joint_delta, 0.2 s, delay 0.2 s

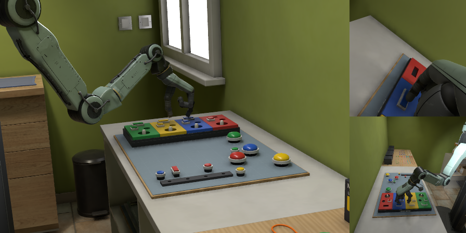R joints -49 26 96 -15 -93 25, 512 446 85, -8 -2 -100, 94 33 -9, 32, tips 20 19 149, 20 89 150, 8 52 89, -13 49 79. Torso joints 611. Base. Camera 678 -1611 572, -9 97 -24, 100 8 -5

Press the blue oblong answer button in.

R501498477504509502503t500499500i500506501m500500500r500500500 T499 B500500500
